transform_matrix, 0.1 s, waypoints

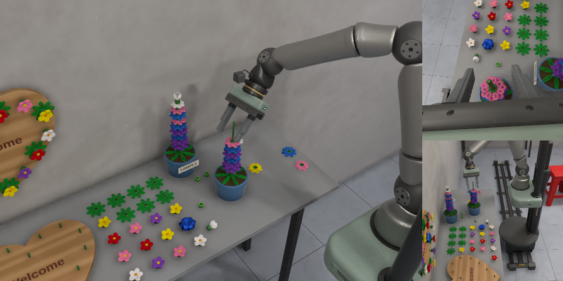R 446 310 246, -12 67 -73, 98 18 0, 54. Camera -311 879 1050, 62 -42 -66, -55 -83 1
matrix: -0.129 0.984 -0.123 0.446 0.720 0.179 0.671 0.310 0.682 -0.002 -0.731 0.246; gripper: 0.054

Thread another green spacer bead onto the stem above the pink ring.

matrix: -0.143 0.984 -0.106 0.445 0.785 0.179 0.593 0.349 0.602 0.001 -0.798 0.264
